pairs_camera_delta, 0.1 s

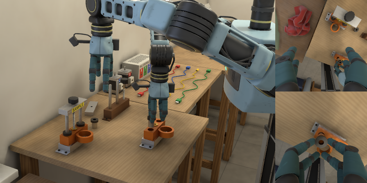R 66 87 1235, -4 93 36, -9 -36 93, 25, tips 19 -20 131, 19 21 131, -19 8 128, -19 -11 129. L -105 -35 1049, -4 93 36, 3 -36 93, 112, tips 19 66 131, 19 -66 131, -19 -66 131, -19 66 131. Base. Camera 1477, 4 -93 -36

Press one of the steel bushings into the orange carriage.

R: position x=+0 y=+4 z=+2 rotation rx=+0.2 ry=+0.2 rz=+0.1 grip=-15 thumb thumb_x=+0 thumb_y=+3 thumb_z=-1 index index_x=+0 index_y=-5 index_z=-1 middle middle_x=+0 middle_y=+5 middle_z=+2 ring ring_x=+0 ring_y=-5 ring_z=+2 | L: position x=+0 y=+0 z=+0 rotation rx=+0.0 ry=+0.0 rz=+0.1 | base forward=+0 left=+0 turn_left=+0.0
